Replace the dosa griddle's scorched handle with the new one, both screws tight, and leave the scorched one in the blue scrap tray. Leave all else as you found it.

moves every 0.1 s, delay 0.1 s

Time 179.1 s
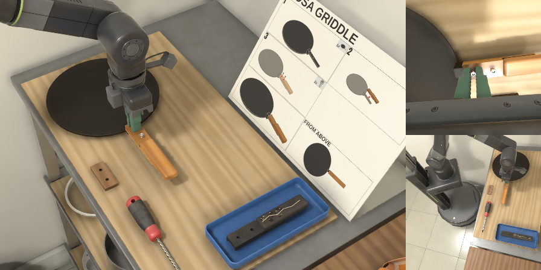C548 R462737477500600500541500409008e393620453

R498498500500556500500
R498498500500556500500
R498498500500556500500
R498498500500556501500
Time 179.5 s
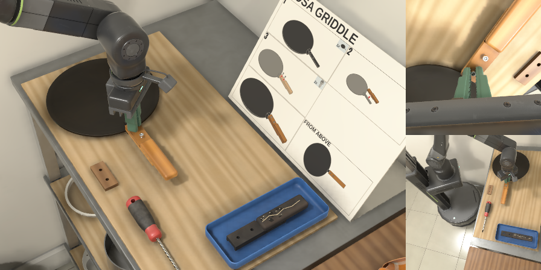C548 R462737477500600500451500413008e393620453

R498498500500556501500
R498498500500556500500
R498498500500556500500
R498498500500556500500
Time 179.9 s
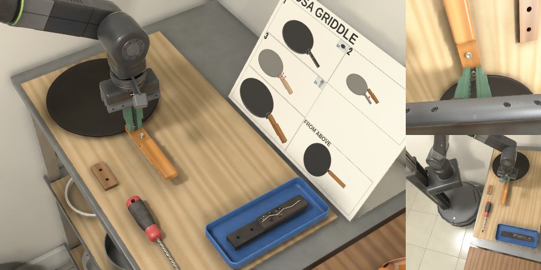C548 R461737477500600500403500476008e393620453

R498498500500556500500
R498498500500556500500
R498498500500554500500
R498498500500541500500
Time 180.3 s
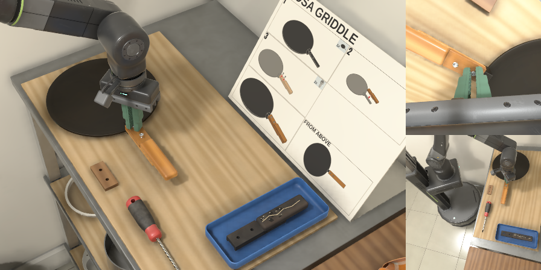C548 R461737477500600500416500555008e393620453

R498498500500526500510
R498498500500513500506
hold
hold
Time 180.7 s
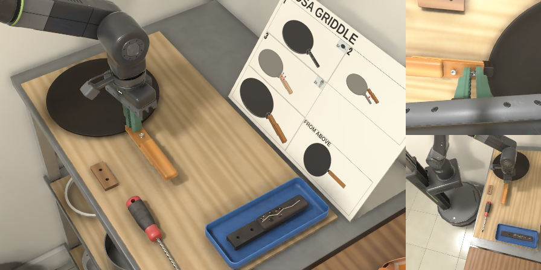C548 R461737477500600500432500574008e393620453

hold
hold
R500499499500496500500
R499499499500477500500
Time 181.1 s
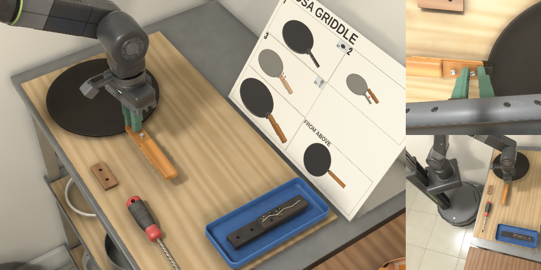C548 R461736477500600500432500573014e393620453

R499499500500457500500
R499499500500446500500
R499499500501444500500
R499500499501444500500
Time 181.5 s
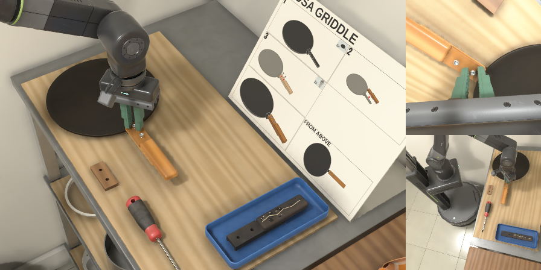C548 R461736477500600500402500519014e393620453

R499499499500444500500
R499499500500444499500
R498499500500444499500
R498499499500444500500
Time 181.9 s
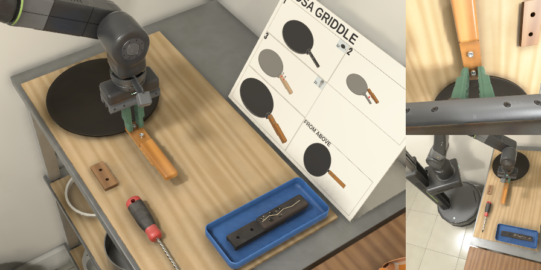C548 R461737477500600500419500441014e393620453

R499499500500444500500
R499499500500444500500
R499499500500444500500
R499499499500444500500
